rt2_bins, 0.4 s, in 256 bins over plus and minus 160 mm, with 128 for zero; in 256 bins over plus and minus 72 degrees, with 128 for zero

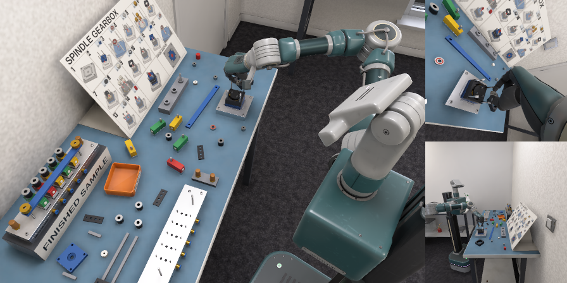R 523 -305 119, 3 -32 -95, 99 12 -1, 3, tips 15 34 124, 16 59 125, 7 44 68, -10 41 60, -21 40 55. Base. Camera 86 461 915, 35 -50 -79, -81 -58 0

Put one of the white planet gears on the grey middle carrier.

0 126 128 124 123 126 128 255 128 128 128 128 128 128 128 128 128 128 128 128 128 128 128 128 128 128
